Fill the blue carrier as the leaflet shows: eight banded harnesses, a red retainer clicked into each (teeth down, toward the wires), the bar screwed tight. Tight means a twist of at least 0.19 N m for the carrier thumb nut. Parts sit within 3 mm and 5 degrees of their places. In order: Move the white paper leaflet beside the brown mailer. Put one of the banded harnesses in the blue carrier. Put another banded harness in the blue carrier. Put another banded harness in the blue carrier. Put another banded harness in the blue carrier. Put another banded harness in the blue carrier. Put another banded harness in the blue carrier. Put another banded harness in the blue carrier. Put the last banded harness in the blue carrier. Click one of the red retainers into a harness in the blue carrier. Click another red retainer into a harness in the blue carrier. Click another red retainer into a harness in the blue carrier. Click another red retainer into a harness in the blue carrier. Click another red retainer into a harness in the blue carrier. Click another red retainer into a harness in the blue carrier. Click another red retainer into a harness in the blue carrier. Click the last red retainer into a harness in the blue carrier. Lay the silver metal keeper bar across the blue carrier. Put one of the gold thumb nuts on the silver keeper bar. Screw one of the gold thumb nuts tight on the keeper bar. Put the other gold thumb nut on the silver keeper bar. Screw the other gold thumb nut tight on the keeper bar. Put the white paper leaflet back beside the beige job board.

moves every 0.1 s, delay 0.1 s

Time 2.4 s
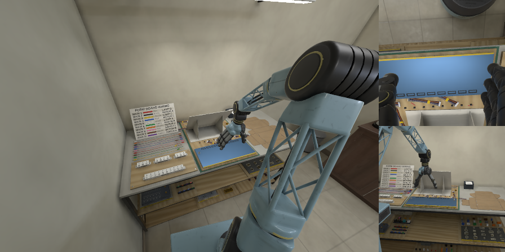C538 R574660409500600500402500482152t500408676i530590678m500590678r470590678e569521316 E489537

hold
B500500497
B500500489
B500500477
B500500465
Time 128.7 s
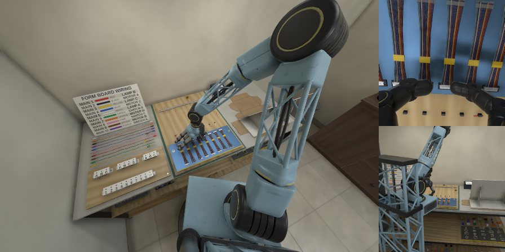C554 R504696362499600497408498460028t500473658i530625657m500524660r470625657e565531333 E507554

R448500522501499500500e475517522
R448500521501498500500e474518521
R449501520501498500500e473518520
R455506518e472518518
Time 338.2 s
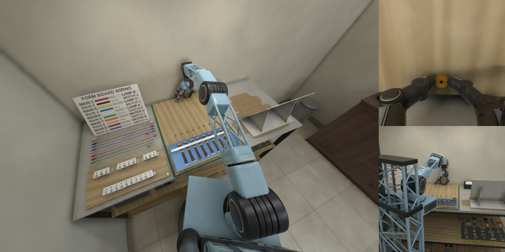C554 R493701482500600500407500463019t500477675i530615665m500520677r470615665e526605375 E507554

R500498500i500492505m500487495r500492505
R500497500i500492505r500492505
R500493500i500494504r500492505
R500489499i500493504r500492505
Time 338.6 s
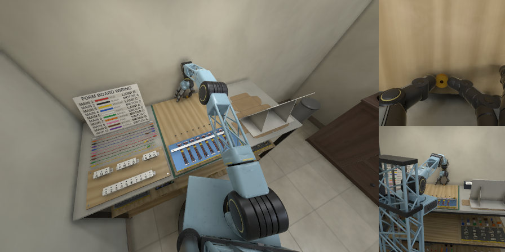C554 R493700482500600500407500463019t500478675i530605671m500520678r470605671e526604375 E507554

R500482497500496500500i500496502r500493504
R499476492500490500500
R498476484500486500500i500498501
R496484472500486500500
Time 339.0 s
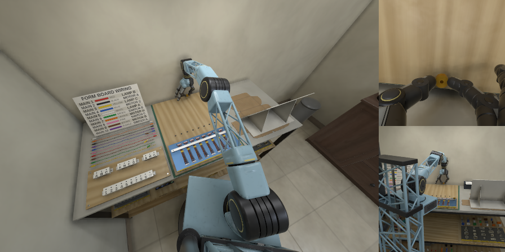C554 R493693480500600500410500455019t500478675i530601674m500520678r470597676e527598373 E507554

R494493465500486500500
R492496458500485500500e506449481
R491497451500483500500e506449479
R491498446499480500500e507452478
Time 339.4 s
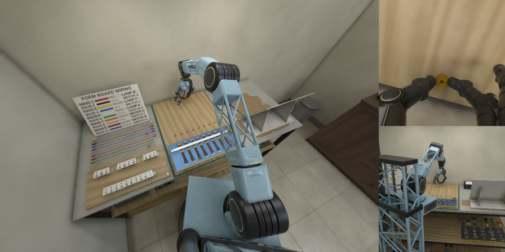C554 R490690466500600501422501438019t500478675i530599675m500520678r470597676e531578367 E507554

R491498443499478500500
R490499443499477500500
R490498442499476500500
R490498442499476500500
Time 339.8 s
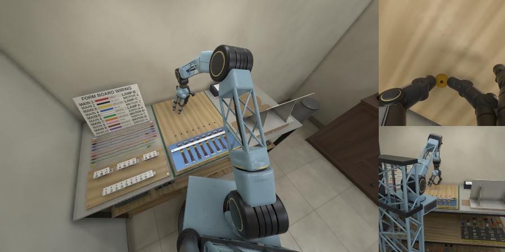C554 R486690443500600501444501417019t500478675i530599675m500520678r470597676e533560358 E507554

R491499442499476500500
R490499442499475500500
R490499442499475500500
R490499443499475500500
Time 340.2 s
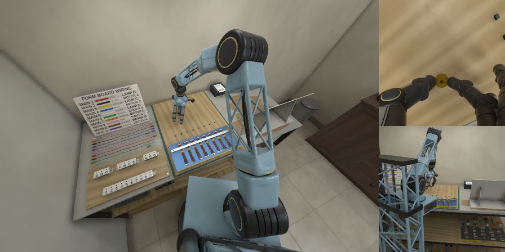C554 R482690420500600501476501403019t500478675i530599675m500520678r470597676e536547349 E507554

R490499442499475500500
R491499442499474500500
R491500442499475500500e500482481
R490499442499475500500
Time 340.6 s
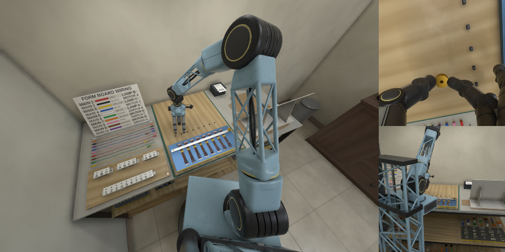C554 R478689397500600501512501401019t500478675i530599675m500520678r470597676e538538342 E507554

R490499442499475500500
R490499442499476500500
R491500443499477500500
R490500442499477499500
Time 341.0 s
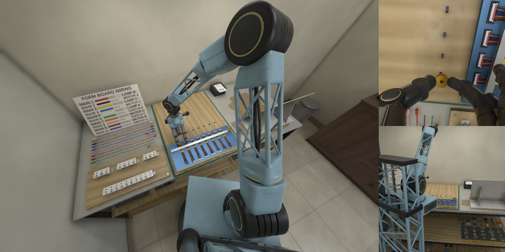C554 R474689373500600501544501410019t500478675i530599675m500520678r470597676e537531334 E507554

R490499442499478500500
R491499444499479500500
R492500449499480500500e491490484
R493501457499481500500e490493488
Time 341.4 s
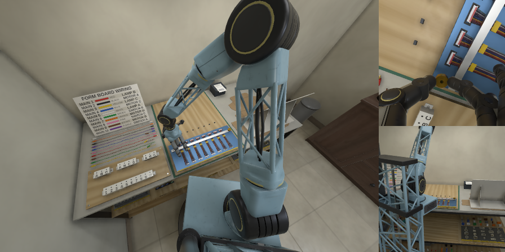C554 R470689351500600500569500428019t500478675i530599675m500520678r470597676e534526327 E507554

R495503470499482500500e494498495
R498503483499486500500e499501502
R499503493e501503503
R499500498500498500500e501501502
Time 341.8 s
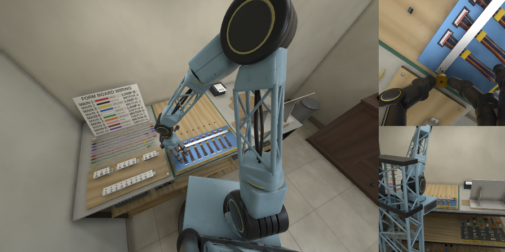C554 R468690340500600500584500445019t500478675i530599675m500520678r470597676e531525323 E507554

R500500500
hold
hold
hold
R501500500
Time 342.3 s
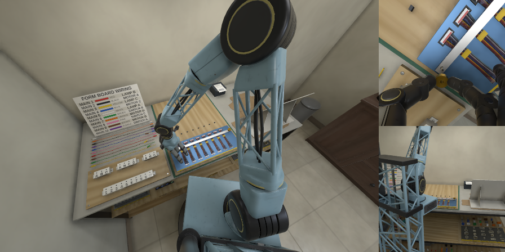C554 R468690340500600500584500446019t500478675i530599675m500520678r470597676e531525324 E507554

hold
hold
R500500500
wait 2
R501500501
R502500503
R503501505
R504501505
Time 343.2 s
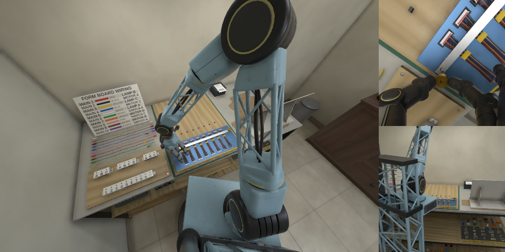C554 R469690340500600500584500446019t500478675i530599675m500520678r470597676e532525324 E507554

R504501505
R504501505
R503502504
R501503502
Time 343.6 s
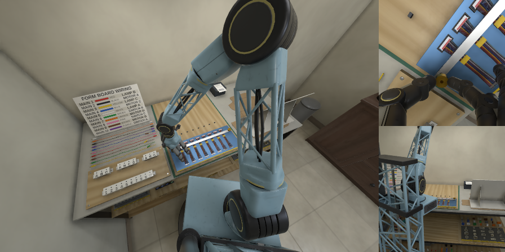C554 R470691342500600500584500446019t500478675i530599675m500520678r470597676e533526325 E507554

R500503501
R500503500
R500503500
R500503499
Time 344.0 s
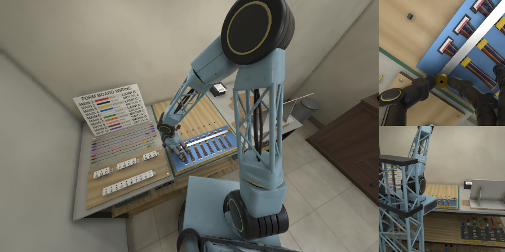C554 R470692343500600500584500446019t500478675i530599675m500520678r470597676e532526326 E507554

R500503500
hold
hold
hold
hold
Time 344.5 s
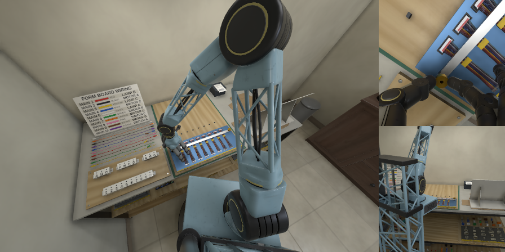C554 R470693343500600500584500446019t500478675i530599675m500520677r470597676e532527327 E507554

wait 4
R500500500500509500500
R500500500500521500500
R500500500500537500500
R500500500500548500500
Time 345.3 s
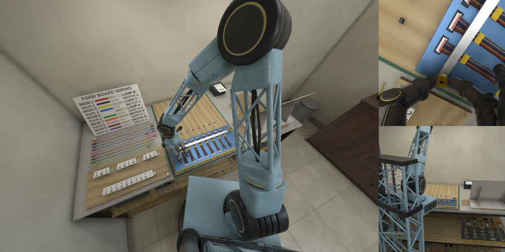C554 R470693343500600500572500431019t500478675i530599675m500520677r470597676e530526326 E507554

R500500500500555500500
R501500500500556500500
R501500500500556500500
R500500500500556500500e479495481
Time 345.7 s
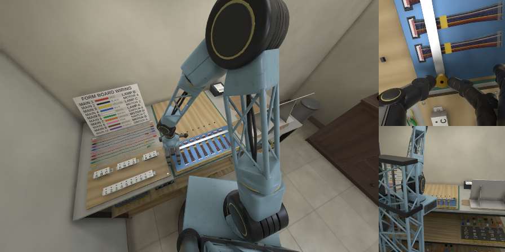C554 R470693343500600500505500400019t500478675i530599675m500520677r470597676e524523319 E507554

R500500500500556500500
R500500500500556500500
R501500500499556500500
R501500500499555500500
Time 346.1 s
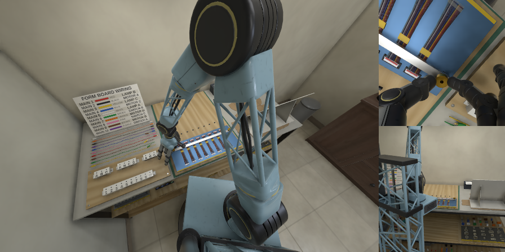C554 R470693343500600500432500426019t500478675i530599675m500520677r470597676e516521312 E507554

R500500499500555500500e480498482
R500500499500556499500
R500500499500556500500
R500501500500556500500
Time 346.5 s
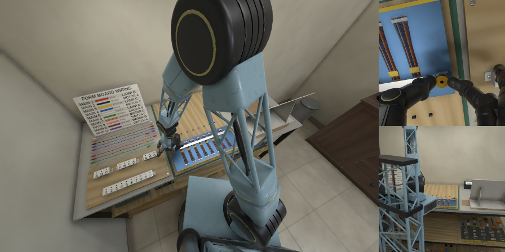C554 R470693343500600500400500496019t500478675i530599675m500520678r470597676e509521306 E507554

R500500499500555500500
R500501499499555500500e480502483
R500501499499555500500
R500500499500556500500
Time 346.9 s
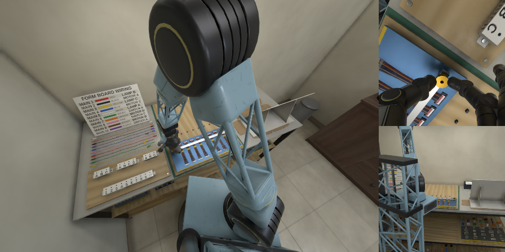C554 R470693343500600500426500567019t500478675i530599675m500520677r470597676e501521299 E507554

R500501499500556499500
R500501499500556500500
R500501499500556500500
R500501499500555500500
